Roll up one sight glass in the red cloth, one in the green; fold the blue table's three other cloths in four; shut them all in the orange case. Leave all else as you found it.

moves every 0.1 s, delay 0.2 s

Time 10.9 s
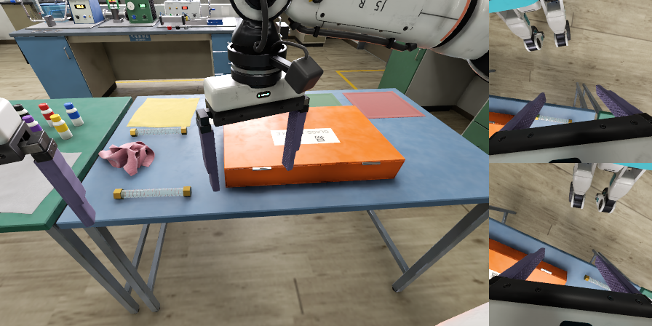C541 R504570324500600500407500463128e578513318 L430567292500600500407500463128e380512237 E478541

hold
E490499
E466496
E433491
E400487
E378484
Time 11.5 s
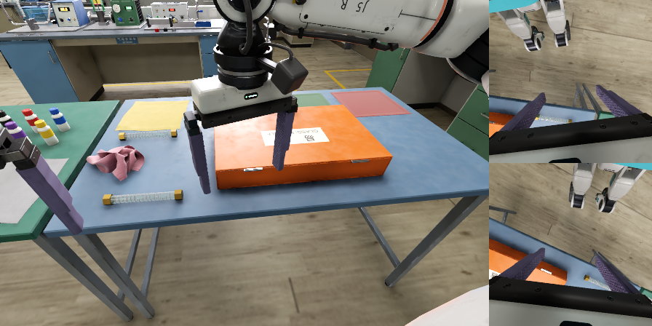C540 R493570323500600500412500453128e567514327 L423567283500600500412500453128e380512222 E472540

E372484
E382485
E408489
E443493
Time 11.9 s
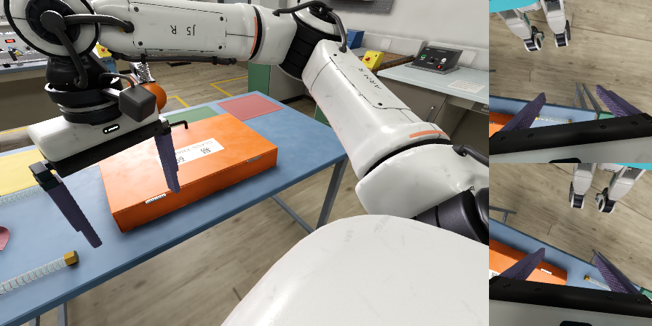C537 R452571309500600500442500418128e516515346 L407568242500600500443500418128e396513169 E445537

hold
hold
hold
hold
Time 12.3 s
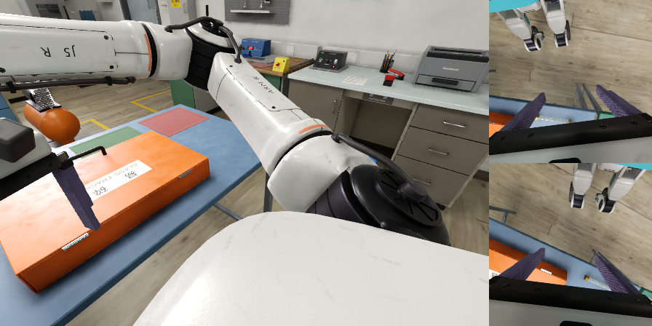C535 R433572294500600500465500406128e486516346 L407569217500600500465500406128e415514144 E430535

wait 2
E502500
E515504
E539510
E571518
E602526
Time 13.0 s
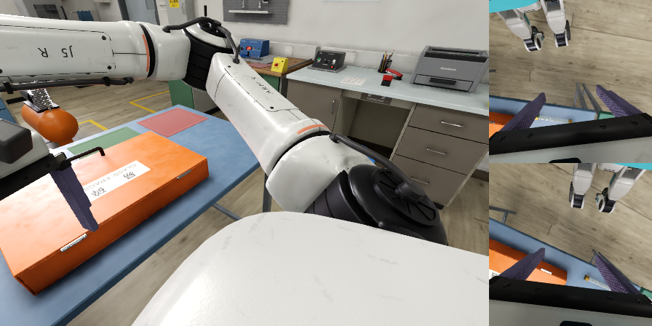C535 R435572296500600500463500407128e489515346 L406569220500600500463500407128e413514146 E432535

E628533
E645538
E653539
E651539
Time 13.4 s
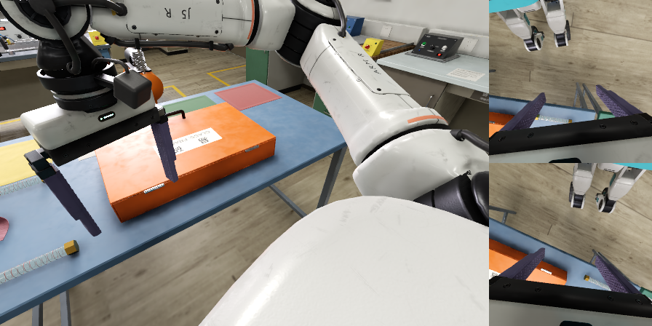C541 R463570316500600500432500427128e532514343 L409567255500600500432500427128e389512184 E453541

E639535
E617530
E588522
E553514
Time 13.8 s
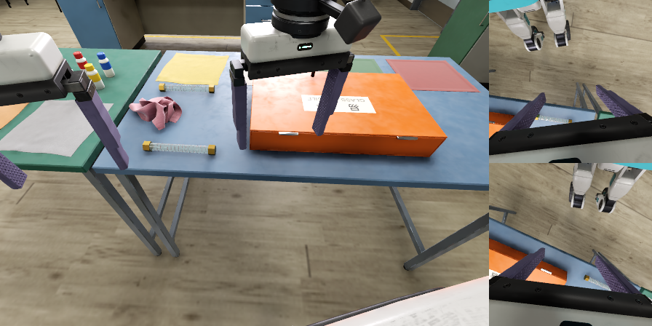C550 R523566323500600500401500483128e594510303 L444564307500600500401500483128e384509263 E490550

hold
hold
hold
hold
